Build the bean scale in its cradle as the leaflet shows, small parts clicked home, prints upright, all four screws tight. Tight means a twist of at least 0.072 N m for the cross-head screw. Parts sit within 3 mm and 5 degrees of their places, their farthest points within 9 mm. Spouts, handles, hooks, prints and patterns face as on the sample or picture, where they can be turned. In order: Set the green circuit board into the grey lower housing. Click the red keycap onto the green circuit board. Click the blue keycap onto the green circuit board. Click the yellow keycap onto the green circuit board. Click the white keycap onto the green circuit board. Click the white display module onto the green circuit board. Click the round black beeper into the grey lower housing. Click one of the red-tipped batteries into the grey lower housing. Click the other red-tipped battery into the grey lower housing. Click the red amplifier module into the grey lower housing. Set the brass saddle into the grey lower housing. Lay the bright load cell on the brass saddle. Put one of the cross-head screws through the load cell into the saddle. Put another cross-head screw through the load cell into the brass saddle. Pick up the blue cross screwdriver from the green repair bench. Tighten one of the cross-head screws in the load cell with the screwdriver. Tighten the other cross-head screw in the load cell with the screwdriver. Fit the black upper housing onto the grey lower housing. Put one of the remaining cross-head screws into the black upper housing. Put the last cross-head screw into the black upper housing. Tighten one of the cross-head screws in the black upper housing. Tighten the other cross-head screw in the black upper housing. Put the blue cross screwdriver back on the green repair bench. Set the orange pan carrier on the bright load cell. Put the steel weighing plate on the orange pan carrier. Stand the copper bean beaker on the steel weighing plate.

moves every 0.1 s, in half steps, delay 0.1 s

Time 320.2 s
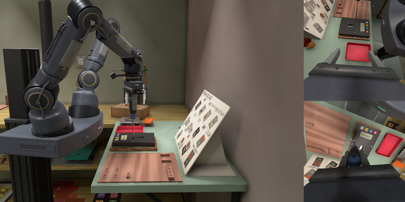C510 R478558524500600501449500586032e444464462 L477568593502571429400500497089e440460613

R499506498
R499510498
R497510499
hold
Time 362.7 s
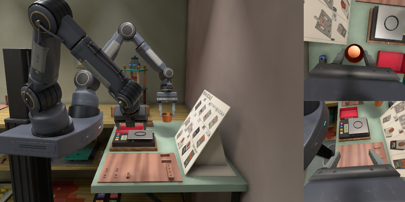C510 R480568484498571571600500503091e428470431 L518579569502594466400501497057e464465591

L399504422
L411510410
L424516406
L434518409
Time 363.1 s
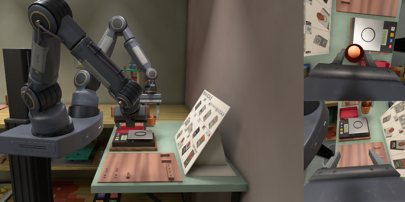C510 R480568484498571571600500503091e428470431 L497579554501594466400500497057e455459588

L455514430e506500458
L471508454
L487504480
L495500493
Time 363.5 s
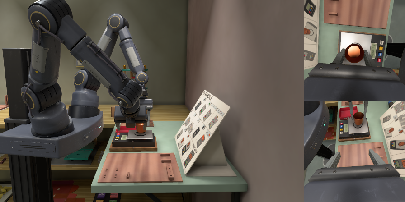C510 R480568484498571571600500503091e428470431 L487583539501594466400500497057e456459580

hold
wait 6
L499500503
L498502505499500498500
L498506505
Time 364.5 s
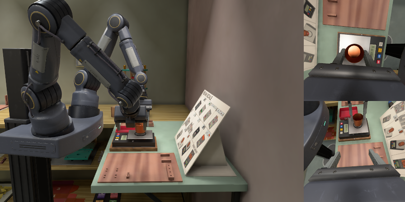C510 R480568484498571571600500503091e428470431 L486583538501594466400500498057e456459580

L497510503
L498512501
L498510501
L498508501
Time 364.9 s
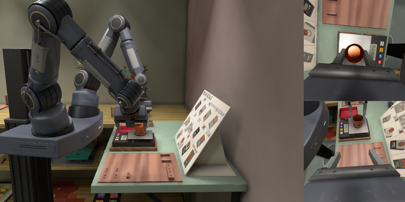C510 R480568484498571571600500503091e428470431 L486585539502594466400501498057e458460581

hold
hold
L498500501500500500510
L498500501500500500507
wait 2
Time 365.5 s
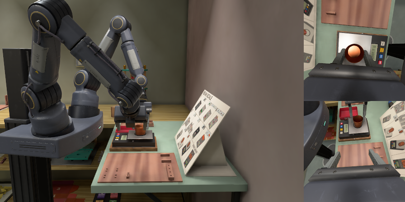C510 R480568484498571571600500503091e428470431 L486586538501594466400500497057e459461581

hold
hold
hold
L498488501
L498474501
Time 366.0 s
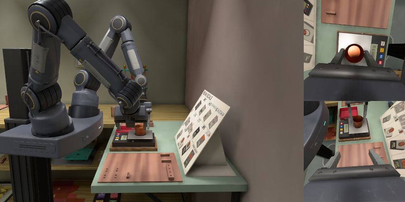C510 R480568484498571571600500503091e428470431 L486586538501594466400500497064e459461581

L496456515496500500500
L493442534491500500500
L487442565485500500500
L483452592480500500526
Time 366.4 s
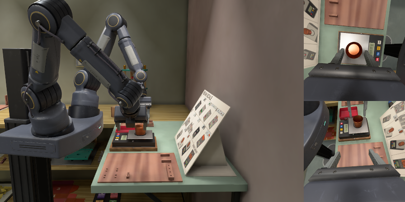C510 R480568484498571571600500503091e428470431 L486578541501593463400501497064e451457586

L481462611476500500500e436494578
L478468616474500500500
L478476614473500499500
L478484616473500499500
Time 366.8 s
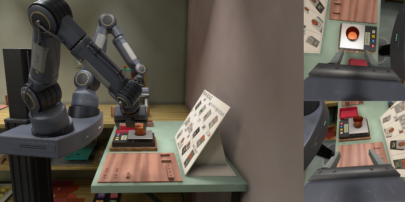C510 R480568484498571571600500503091e428470431 L483571559502587451400500497066e438455602

L478490616474500500500
L479496607477500501500
L482500584482502499500
L487500556488502498500
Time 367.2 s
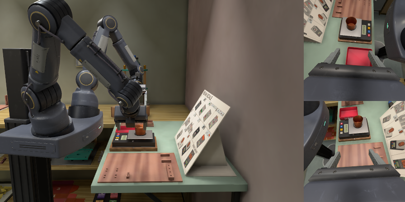C510 R480568484498571571600500503091e428470431 L478567586502575434400500497090e438457609

L493500529494500501500
hold
hold
hold
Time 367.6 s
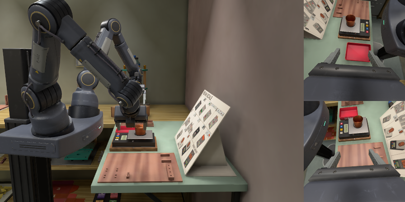C510 R480568484498571571600500503091e428470431 L477567593502571429400500497090e441460611

L498498501
L498498501
hold
hold
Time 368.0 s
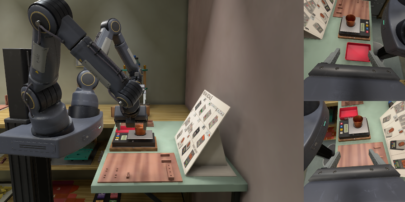C510 R480568484498571571600500503091e428470431 L477567593502571429400500497090e441460611

hold
hold
hold
hold
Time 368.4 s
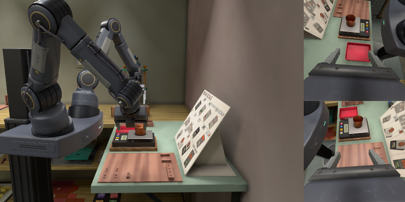C510 R480568484498571571600500503091e428470431 L477567593502571429400500497090e441460611

done
